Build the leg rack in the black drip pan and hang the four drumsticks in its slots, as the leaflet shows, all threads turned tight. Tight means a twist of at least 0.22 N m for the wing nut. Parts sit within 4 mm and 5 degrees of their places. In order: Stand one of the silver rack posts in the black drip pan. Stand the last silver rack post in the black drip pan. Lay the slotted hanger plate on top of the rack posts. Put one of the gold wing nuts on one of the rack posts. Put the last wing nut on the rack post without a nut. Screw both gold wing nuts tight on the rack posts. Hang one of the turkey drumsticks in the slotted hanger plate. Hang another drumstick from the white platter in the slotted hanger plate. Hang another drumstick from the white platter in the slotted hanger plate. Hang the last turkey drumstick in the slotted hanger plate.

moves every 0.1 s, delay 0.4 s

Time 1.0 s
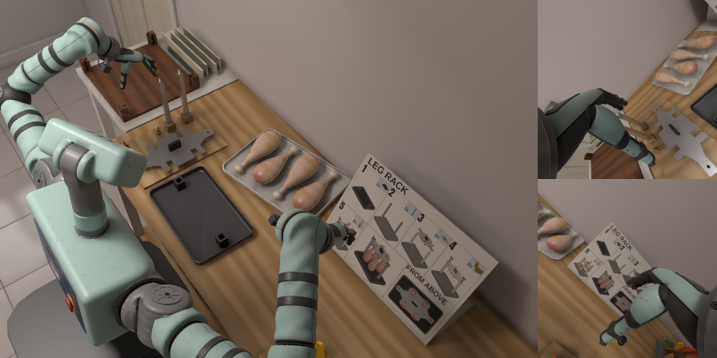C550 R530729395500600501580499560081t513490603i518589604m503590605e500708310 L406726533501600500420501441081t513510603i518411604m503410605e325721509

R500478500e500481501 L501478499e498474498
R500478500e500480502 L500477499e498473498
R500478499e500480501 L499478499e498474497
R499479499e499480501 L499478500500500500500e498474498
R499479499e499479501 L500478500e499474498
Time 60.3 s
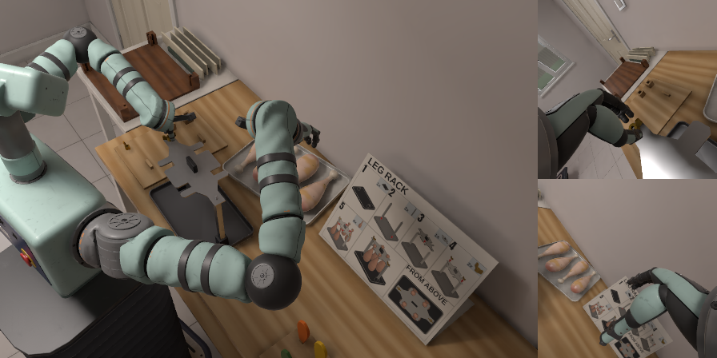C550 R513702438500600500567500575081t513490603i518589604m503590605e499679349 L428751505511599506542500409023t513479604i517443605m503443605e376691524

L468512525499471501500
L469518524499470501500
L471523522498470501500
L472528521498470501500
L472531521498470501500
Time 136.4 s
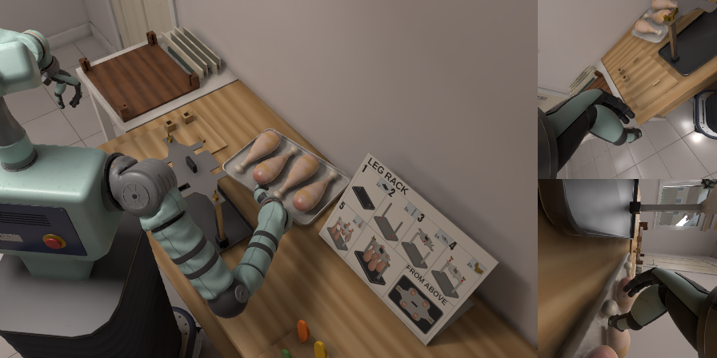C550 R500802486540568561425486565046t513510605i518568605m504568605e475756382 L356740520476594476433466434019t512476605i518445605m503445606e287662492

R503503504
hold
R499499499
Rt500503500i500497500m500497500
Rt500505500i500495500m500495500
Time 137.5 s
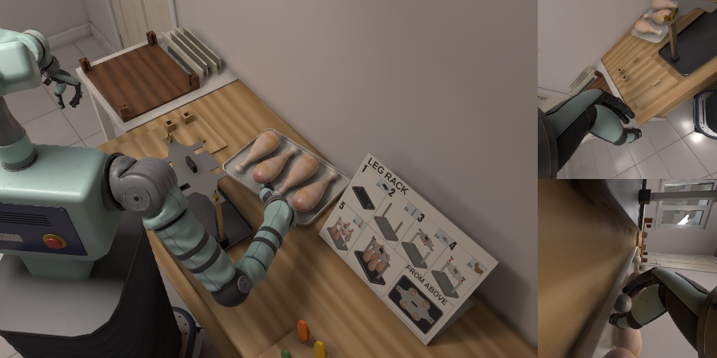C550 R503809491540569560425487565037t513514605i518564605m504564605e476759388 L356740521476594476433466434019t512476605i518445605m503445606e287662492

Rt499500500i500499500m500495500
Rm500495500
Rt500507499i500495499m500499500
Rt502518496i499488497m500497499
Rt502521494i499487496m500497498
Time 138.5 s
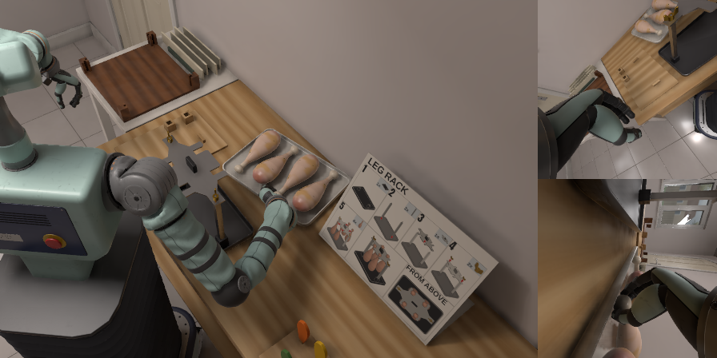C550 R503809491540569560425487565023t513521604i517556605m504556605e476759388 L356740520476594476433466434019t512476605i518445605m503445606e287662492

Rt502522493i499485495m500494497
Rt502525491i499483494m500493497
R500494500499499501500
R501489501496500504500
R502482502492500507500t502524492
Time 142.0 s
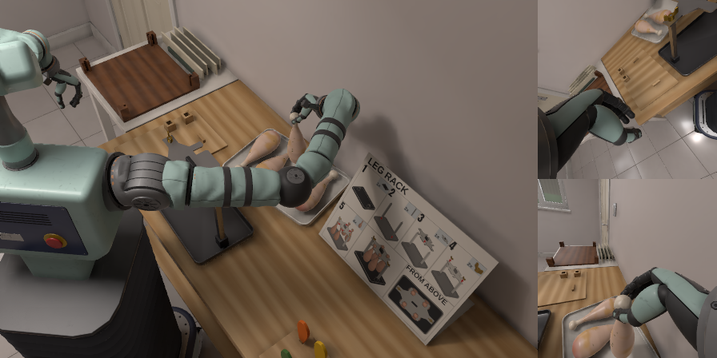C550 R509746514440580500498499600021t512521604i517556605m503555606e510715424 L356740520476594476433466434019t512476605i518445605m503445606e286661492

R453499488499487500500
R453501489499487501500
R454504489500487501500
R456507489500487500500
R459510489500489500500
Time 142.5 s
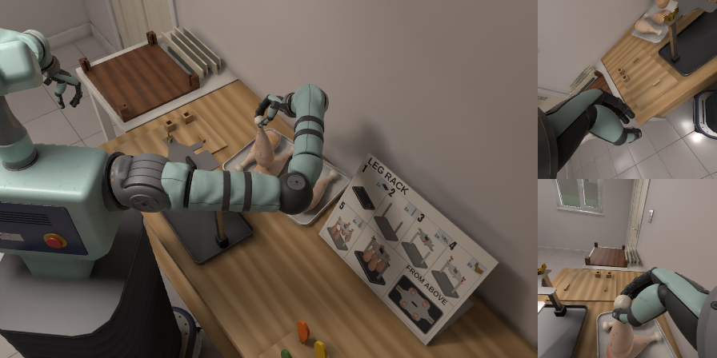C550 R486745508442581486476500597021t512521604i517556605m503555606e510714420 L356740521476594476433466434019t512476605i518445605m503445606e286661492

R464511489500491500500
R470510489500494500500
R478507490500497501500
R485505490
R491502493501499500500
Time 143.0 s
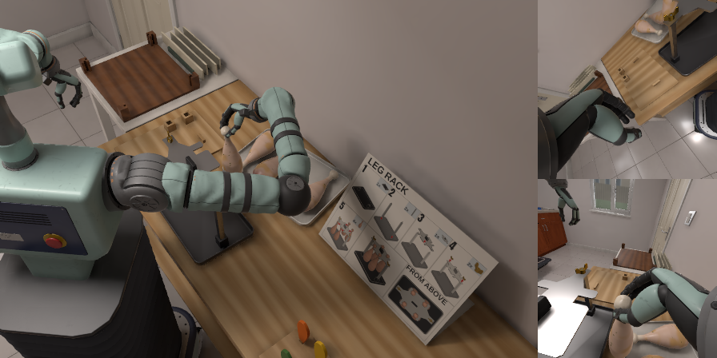C550 R464750503447580473456500590021t512521604i517556605m503555606e509719422 L356740521476594476433466434019t512476605i518445605m503445606e286661492

R494500495
R497499498500500500500
R499498499
hold
hold
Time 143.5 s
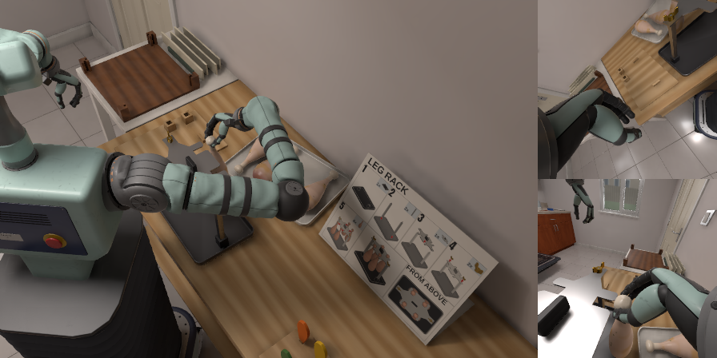C550 R456754499447580472453500588021t512521604i517556605m503555606e508721420 L356740520476594476433466434019t512476605i518445605m503445606e286661492

hold
hold
R499498498
Rt502523492m501491495
hold
hold
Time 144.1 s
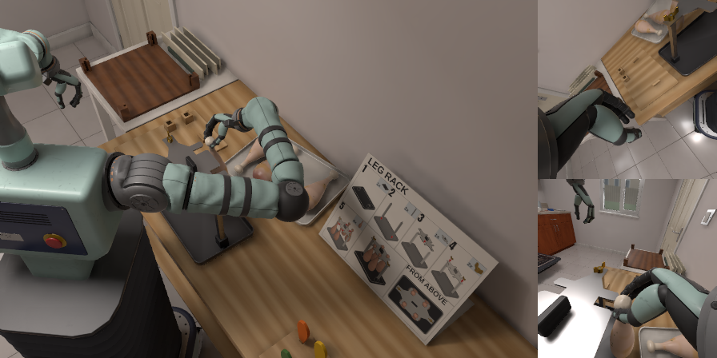C550 R456754499447580472453500588021t512521604i517556605m503555606e508722420 L356740520476594476433466434019t512476605i518445605m503445606e286661492

R497497499
R494497498
R492498497
R490498495
R489498493
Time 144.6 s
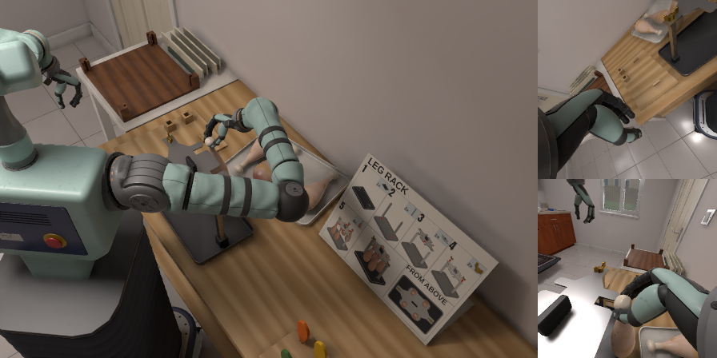C550 R456754498447580472453500588021t512521604i517555605m504555605e508722420 L356740521476594476433466434019t512476605i518445605m503445606e286661492

R490498492
R490498492
R490498493
R493499495
R496499497
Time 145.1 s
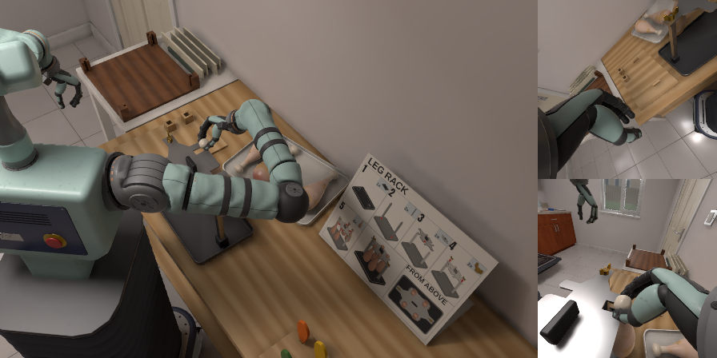C550 R451755496447580472453500588021t512521604i517555605m504555605e508722419 L356740521476594476433466434019t512476605i518445605m503445606e286661492

hold
hold
R498499498t502518495i500487496m500493497
Rt501506499i500496499m500498499
R499497499t500499500i500501500m500501500
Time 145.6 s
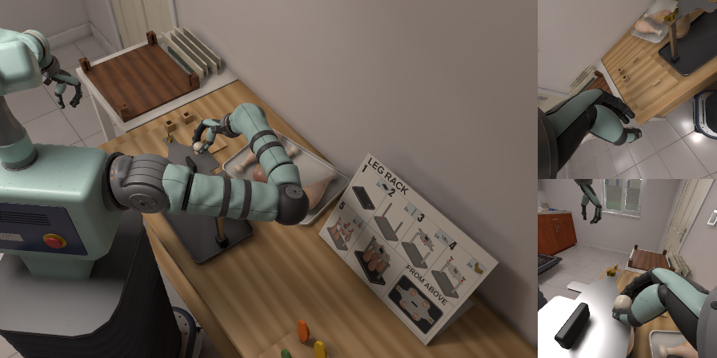C550 R449755494447580472453500588021t512521604i517555605m504555605e508722418 L356740521476594476433466434019t512476605i518445605m503445606e286661492

Rt500499500
Rt500499500i500502500m500502500
Rt500499500i500502500m500502500
Rt501495500i500506500m500505500
Rt501490500i500510500m500511500
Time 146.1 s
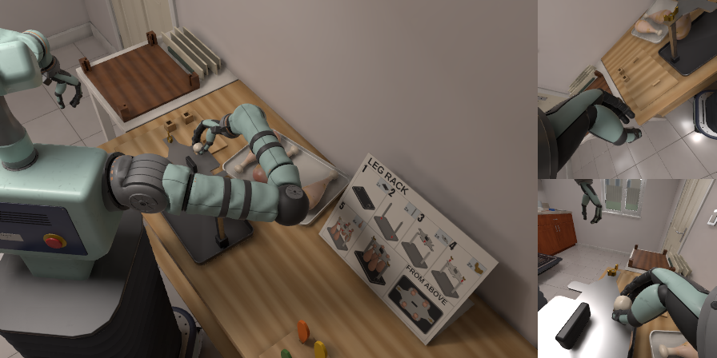C550 R448755494447580472453500588026t512519605i517557606m504557605e508722418 L356740520476594476433466434019t512476605i518445605m503445606e286661492

Rt501492500m500509500
R499499499
Rt500499500
Ri501501500
R499498499
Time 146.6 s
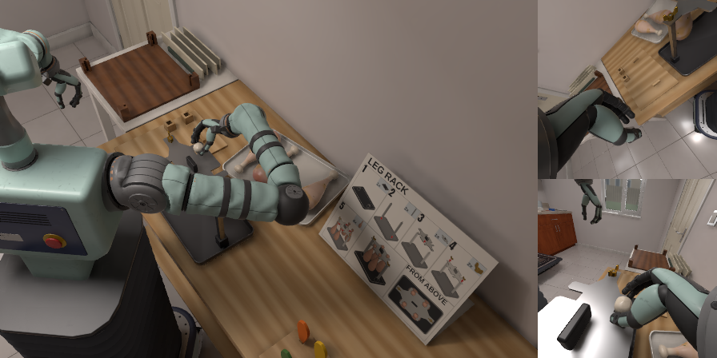C550 R448755494447580472453500588044t512510605i517567606m504568605e508722418 L356740520476594476433466434019t512476605i518445605m503445606e286661492

R500494499
R500490500
R502484501
R504477502
R505472502
R505470502
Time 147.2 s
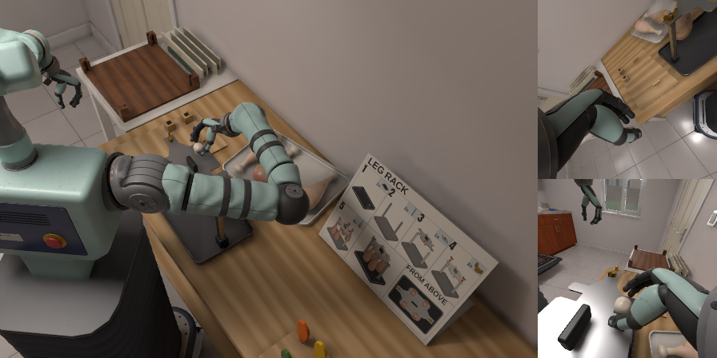C550 R449753494447580472453500588046t512510605i518568605m504569605e509720418 L356740520476594476433466434019t512476605i518445605m503445606e286661492

R503473501
R501479500
R500488499
R499495499
hold
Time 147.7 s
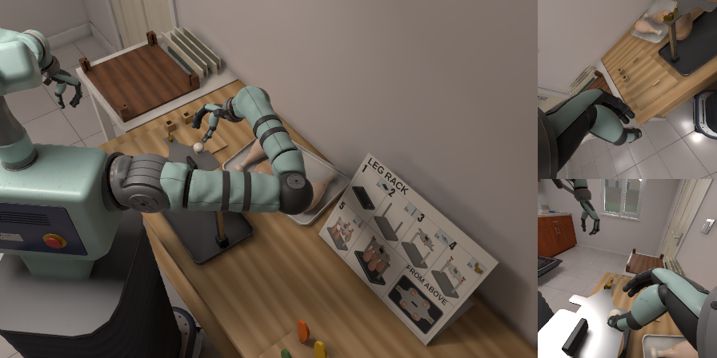C550 R452740496447580472453500588046t512510605i518568605m504569605e510712419 L356740520476594476433466434019t512476605i518445605m503445606e286661492

hold
B500500499
B500502494
B500504488
B500506482
B500508475
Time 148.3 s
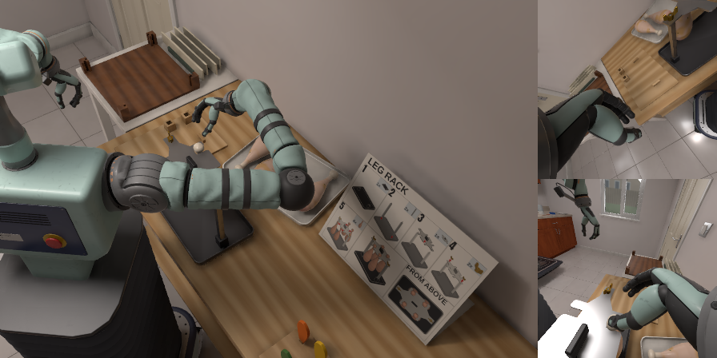C550 R452737496447580472453500588046t512510605i518568605m504569605e511710419 L356740520476594476433466434019t512476605i518445605m503445606e287661492

B500510469
B501511463
B501513458
B501515452
B501516447
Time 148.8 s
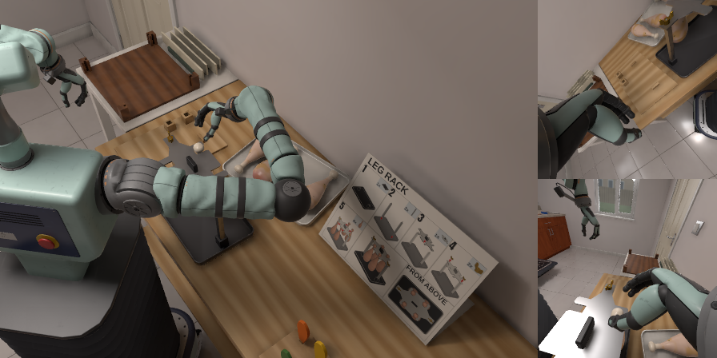C550 R454737490445580476460500592046t512510605i518568605m504569605e507710409 L361740522474594478428466440019t512476605i518445605m503445606e289661499

B501518442
B501519438
B501520434
B501522430
B502523427
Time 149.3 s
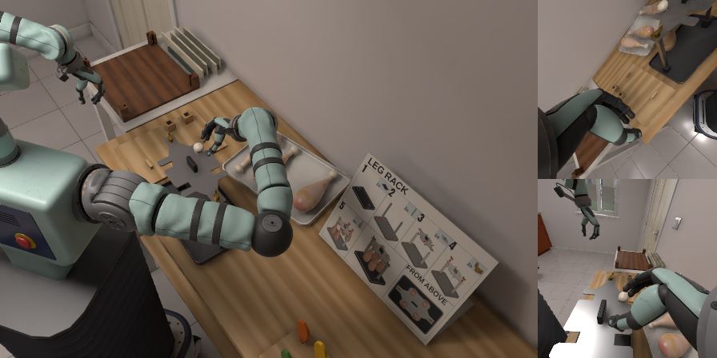C550 R459737475441580487479500598046t512510605i518568605m504569605e495710386 L373740525470594483418466455019t512476605i518445605m503445606e298661516

B502523424
B502524421
B502525420
B502525419
B502525417
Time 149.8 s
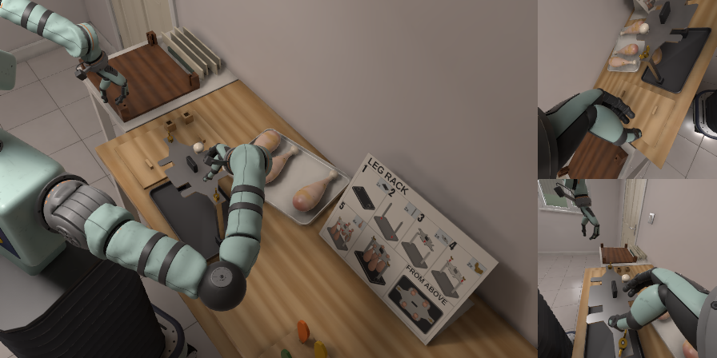C550 R459737453440580504506500600046t512510605i518568605m504569605e470710358 L390740524467594492409466479019t512476605i518445605m503445606e316662536

B502526416
B502526417
B502526417
B502525418
B502525420
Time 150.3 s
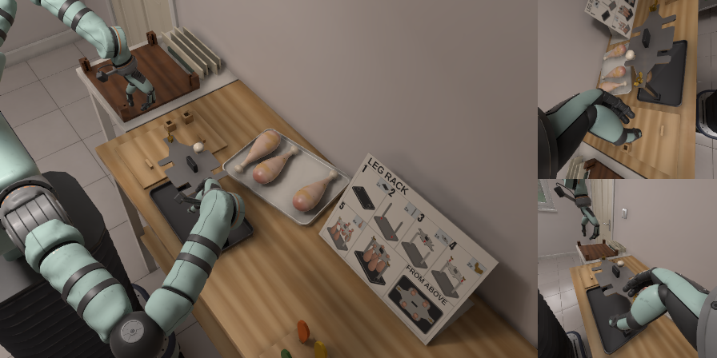C550 R453737429444580522537500593046t512510605i518568605m504569605e433710334 L409740518466594503406466508019t512476605i518445605m503445606e343661552

B502524422
B502523424
B502523426
B501522430
B501520434
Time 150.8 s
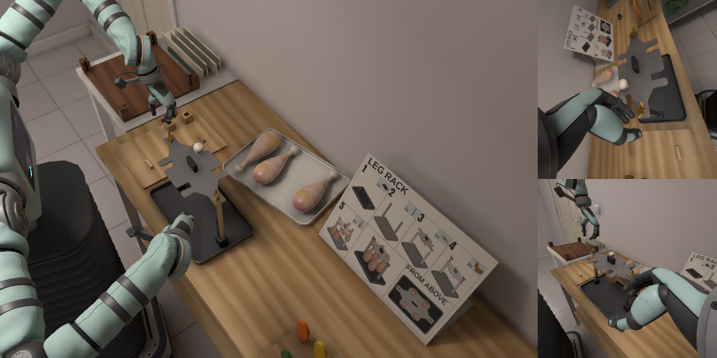C550 R439737408454580538564500577046t512510605i518568605m504569605e391710324 L425740506468594513414466537019t512476605i518445605m503445606e372662559

B501519438
B501518443
B501516447
B501515452
B501513458
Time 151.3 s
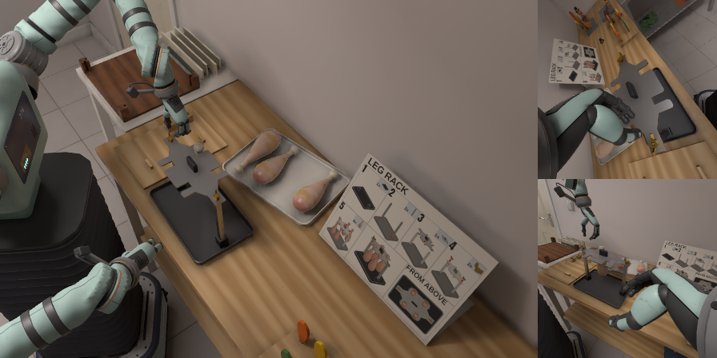C550 R423737394466580549582500558046t512510605i518568605m504569605e354710326 L435740492473594521426466558019t512476605i518445605m503445606e398661557

B501511464
B500509469
B500508475
B500506482
B500504488
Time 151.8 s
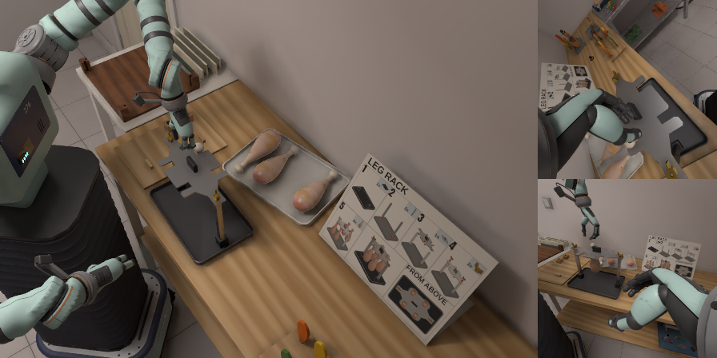C550 R410737388475580554591500542046t512510605i518568605m504569605e331710333 L440740482477594526438466570019t512476605i518445605m503445606e415661553

hold
hold
hold
hold
hold
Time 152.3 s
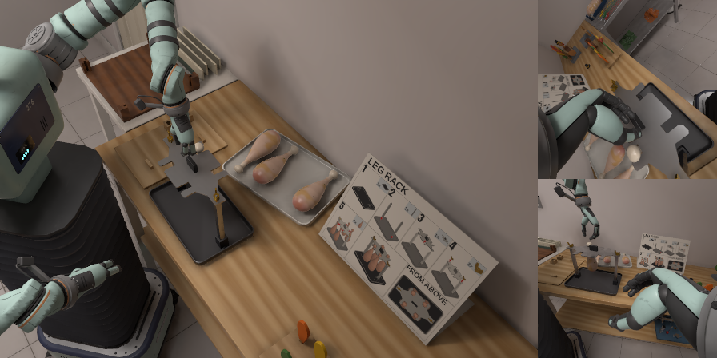C550 R405737386478580556593500537046t512510605i518568605m504569605e323710336 L441740479479594527442466574019t512476605i518445605m503445606e420661550

hold
hold
Le504512505
L499499501e509529511
Le510537514
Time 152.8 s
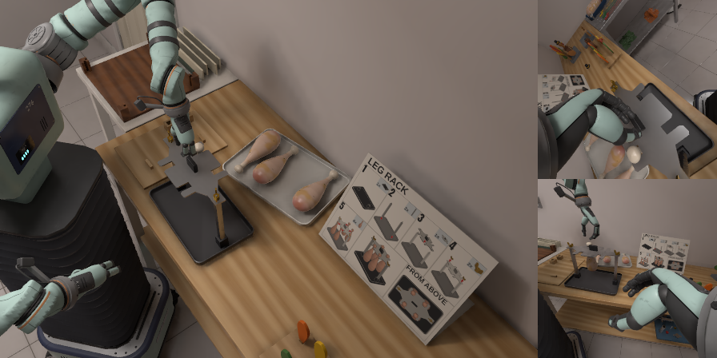C550 R406737386478580556593500537046t512510605i518568605m504569605e323710336 L441740478479594527442466574019t512476605i518445605m503445606e420661550

Le509539512
Le508540509
Le508543506
Le506543503
Le505545499
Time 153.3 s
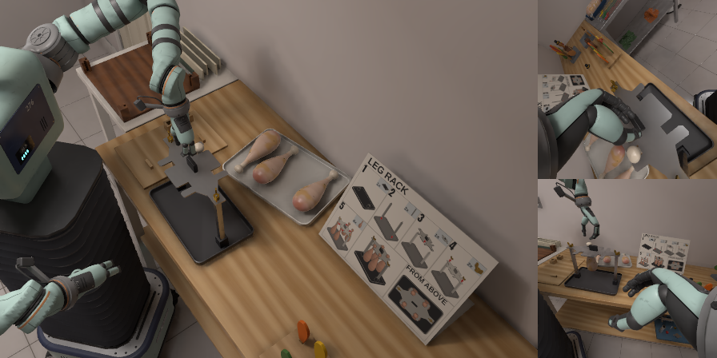C550 R406737386478580556593500537046t512510605i518568605m504569605e323710336 L441740478479594527442466574019t512476605i518445605m503445606e424676556

Le504546495
Le502545493
Le500539492
hold
hold
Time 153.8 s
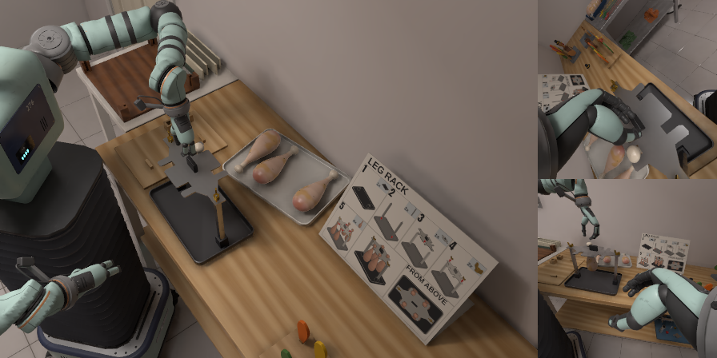C550 R406737386478580556593500537046t512510605i518568605m504569605e323710336 L441740478478594527442466574019t512476605i518445605m503445606e427700557

hold
L492498507t500503500i500496500m500497500
L483498515t500509500i500491500m500491500
L471498527t500513500i500487500m500487500e487498526
L461499537e479496537
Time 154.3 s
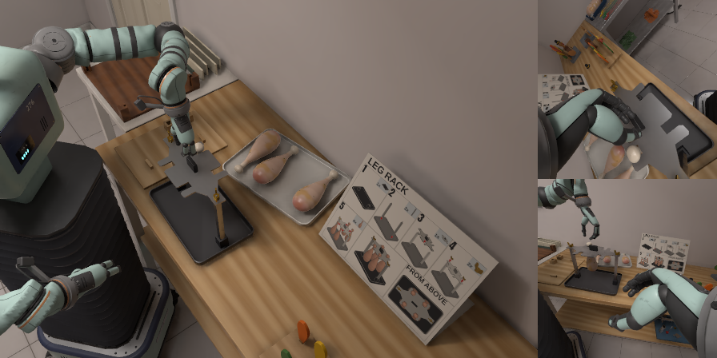C550 R406737386478580556593500537046t512510605i518568605m504569605e323710336 L441740478479594527442466574019t512476605i518445605m503445606e427709555

L460499542501500500500e474492541
L464498542501500499500
L477499536501500499500
L489499530501500499500
L494499526501500498500e478519516
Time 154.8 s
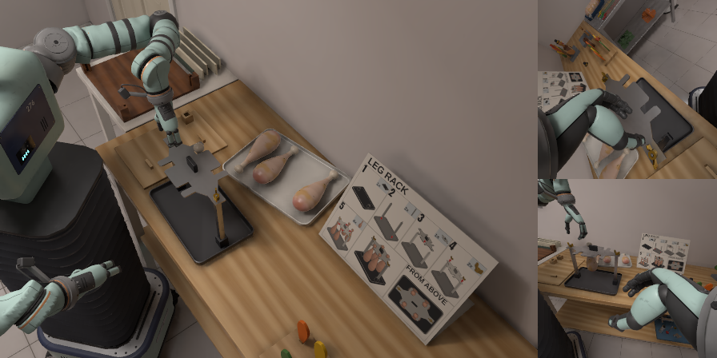C550 R406737386478580556593500537046t512510605i518568605m504569605e323710336 L425739494480594527442466574044t512489605i518433605m503432606e418707572

L501499531501500496500e475541513
L511499541502499494500e464530522
L520500547502498492500e460516522
L528500547503498491500e465517517
L533505541503499490500e475525506
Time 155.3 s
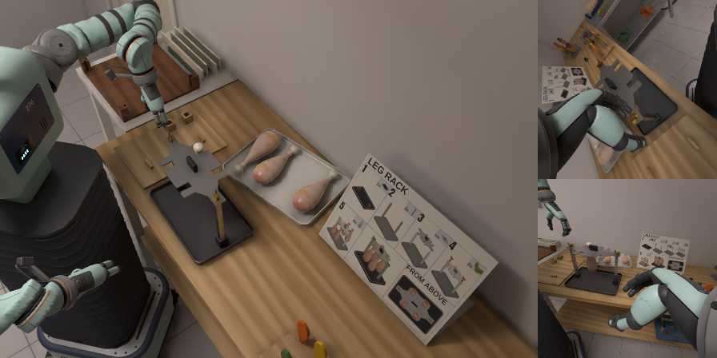C550 R406737386478580556593500537046t512510605i518568605m504569605e323710336 L420739513486595528440470574045t512490605i518432605m503431606e403713586

L535511533503499489500e483533497
L533519522504498489500e490540489
L531526512504498489500e495544481
L530534501504499489500e496549473
L529542491504499489500e496552466
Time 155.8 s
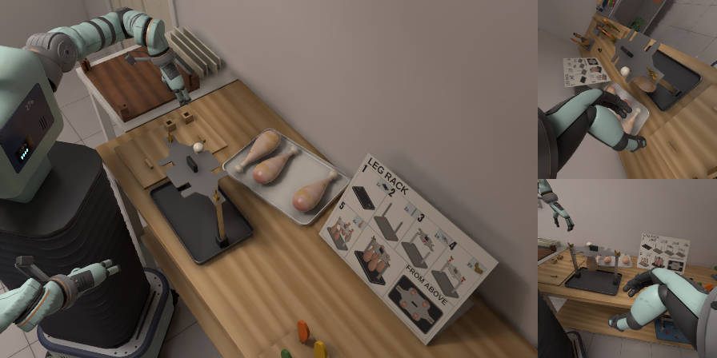C550 R405737386478580556593500537046t512510605i518568605m504569605e323710336 L436742533500595530434477571045t512490605i518432605m503431606e386726593

L527546484504499489500e493549462
L526549481503499489500
L527549480503499489500
L527550480503499489500
L526550479503499489500
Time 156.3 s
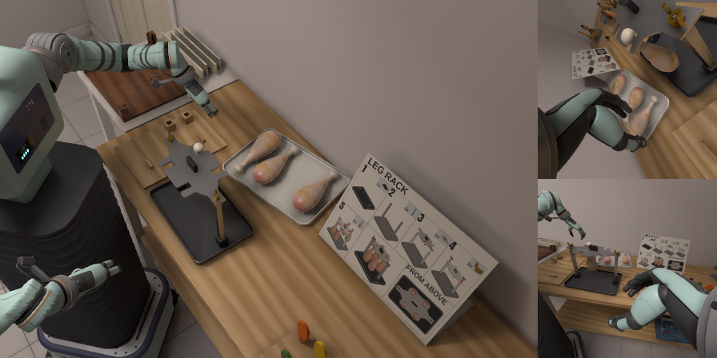C550 R406737386478580556593500537046t512510605i518568605m504569605e323710336 L453763533517592536428486568045t512490605i518432605m503431606e383751578

L526549480503499489500
L522540483503500490500
L515528487502500493500
L507515492501500496500
L502505497500501498500
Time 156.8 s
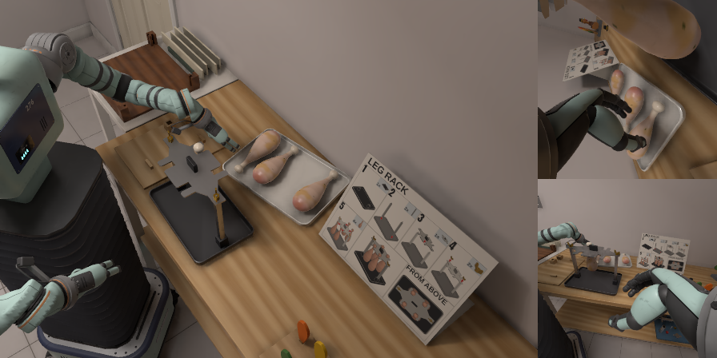C550 R406737386478580556593500537046t512510605i518568605m504569605e323710336 L468790523532585542424496565045t512490605i518432605m503431606e380764563

hold
L499499500
hold
hold
L499502500
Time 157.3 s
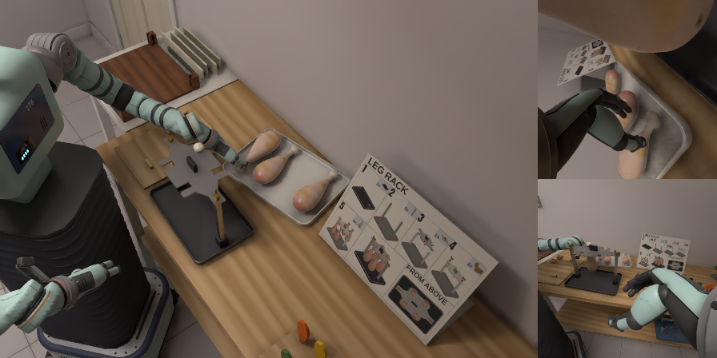C550 R406737386478580556593500537046t512510605i518568605m504569605e323710336 L473798519538582544425500566045t512490605i518432605m503431606e381766559

L499506500
L498511500
L498515500
L498516501499501500500
L498514501
L499510501
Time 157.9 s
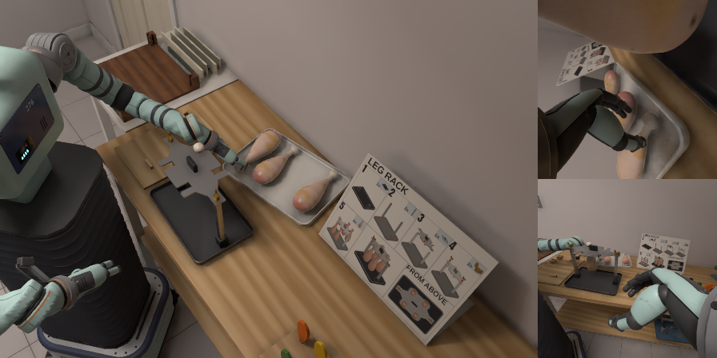C550 R406737386478580556593500537046t512510605i518568605m504569605e323710336 L473801519538582544425500566045t512490605i518432605m503431606e380766558

L499506501
L499502500500500500500
hold
hold
Lt500495500i500503500m500503500
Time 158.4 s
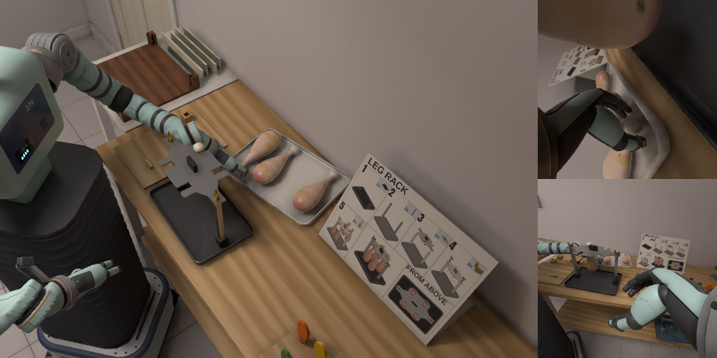C550 R406737386478580556593500537046t512510605i518568605m504569605e323710336 L472808519538582543425500566045t512490605i518432605m503431606e379767558

Lt500493500i500505500m500505500
Lm500506500
Lt500495500i500505500m500506500
Lt500495500i500505500m500506500
Li500505500m500506500
Lt500495500i500505500m500506500
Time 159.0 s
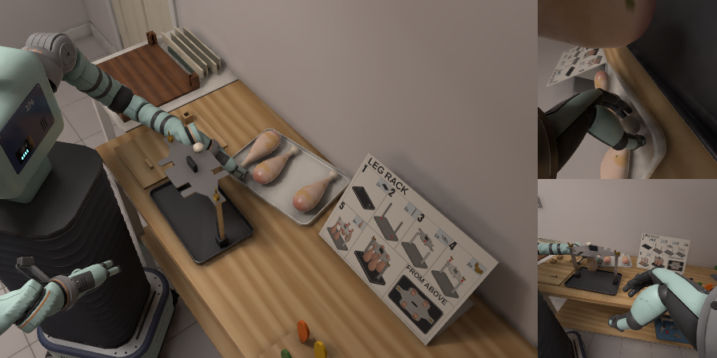C550 R406737386478580556593500537046t512510605i518568605m504569605e323710336 L472809519538582543425500566037t512485605i518435605m503435606e379767557

Lt500499500i500505500m500501500
Lt501495499i500502500m500502499
Lt501485496i499507498m500505498
Lt502477493i499512496m500508497
Lt501482495i499510497m500507498
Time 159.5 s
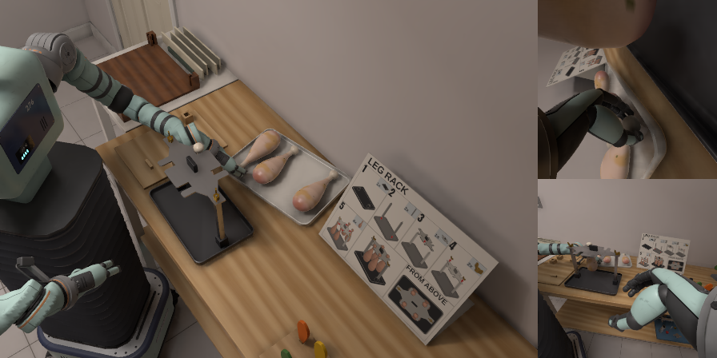C550 R406737386478580556593500537046t512510605i518568605m504569605e323710336 L472809519538582543425500566027t512481605i518441605m503442606e379767557

Li499511497m501507498
Lt501483495
hold
hold
L500495501498500501500
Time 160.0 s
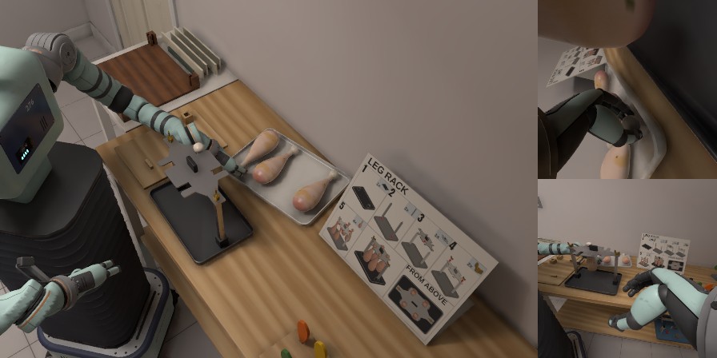C550 R406737386478580556593500537046t512510605i518568605m504569605e323710336 L472809519538582543425500566023t513478604i518443605m503443605e379767557

L501489503496500504500
L503480505492500507500
L504473506489500510500t500482495i500511497m500507498
L506467508486500512500t500480493i500513496m500508497
L508462510484500513500t500477492i500514495m500509496
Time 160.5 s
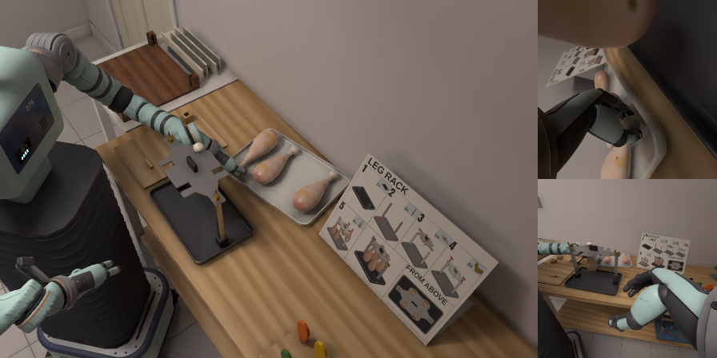C550 R406737386478580556593500537046t512510605i518568605m504569605e323710336 L472808519537583541425500566023t513478604i517443605m503443605e380766558

L509461512484500514500i499515495m501510496
L511462514484499514500
L515464514484496513500t501477492
L518467513484492512500t501480494i499511497m501509497
L520470512484488511500t502478492i499512496m501510496
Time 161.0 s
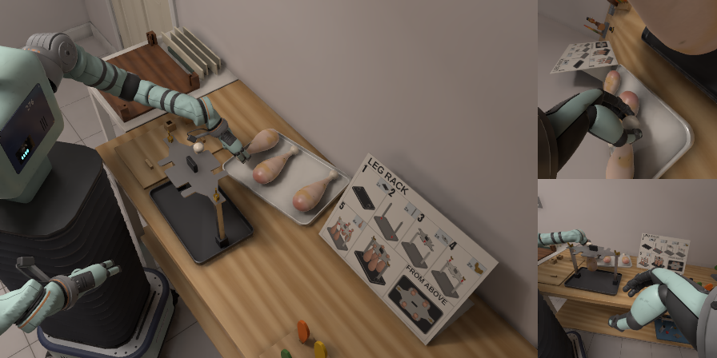C550 R406737386478580556593500537046t512510605i518568605m504569605e323710336 L475792522517597520425500566021t513477604i519444605m503443606e390757567

L521473513484485509500t502477492i499513496
L520477516484484508500
L518481520484484508500
L515484523483483507500
L512486524483483506500
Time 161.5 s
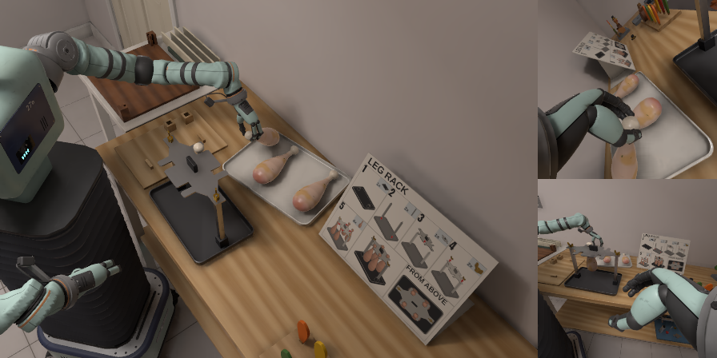C550 R406737386478580556593500537046t512510605i518568605m504569605e323710336 L486774529492599486415501552022t512477604i518444605m504442606e401746568

L508488525484484504500
L505488525485486503500
L503482519489489502500t505477492m500511496
L500474511493493501500
L494469504497498501500
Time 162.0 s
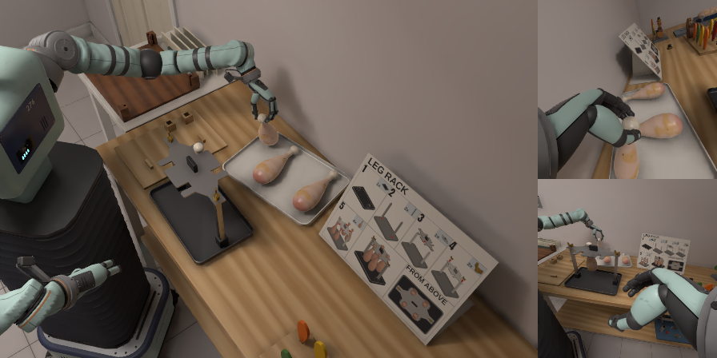C550 R406737386478580556593500537046t512510605i518568605m504569605e323710336 L493767538488589455403501526021t511477604i518444605m504442606e404741570

L487471499499502500500
L474479494500506500500
L462488491500509500500
L455493490500510500500
L452496490500511500500e472508514
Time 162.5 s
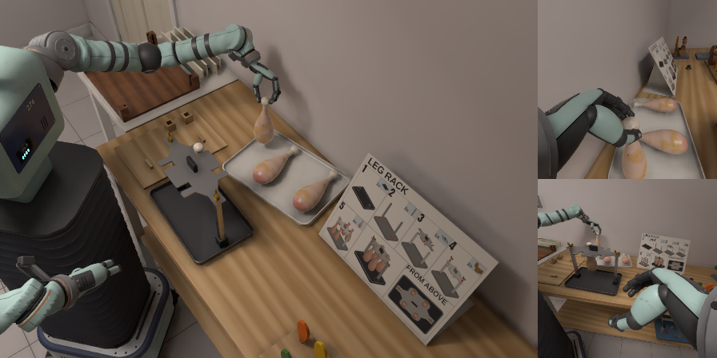C550 R406737386478580556593500537046t512510605i518568605m504569605e323710336 L494755545492580440401500513021t512477604i518445605m503443606e402738575

L451497489500512500500e472507513
L451497489500512501500e472504513
L452497488500512501500
L452497487500513501500
L452497485500513501500
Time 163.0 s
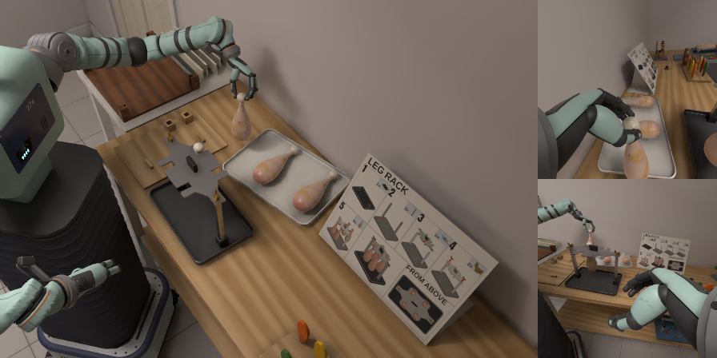C550 R406737386478580556593500537046t512510605i518568605m504569605e323710336 L472751540484580443404501529021t512477604i518445605m503443606e387741584

L454497482500512501500
L455497479500512500500e480504503
L456497476499512500500
L458497474499512501500
L458497473500512501500
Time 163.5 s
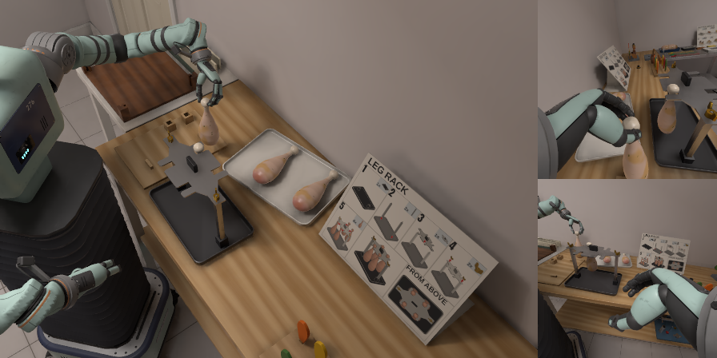C550 R406737386478580556593500537046t512510605i518568605m504569605e323710336 L445750533471580448413500549021t512477604i518445605m503443606e372742590

L458497472500512500500
L459497471500511500500e494505498
L460497471500511501500
L462497471499511501500
L471498470499510500500
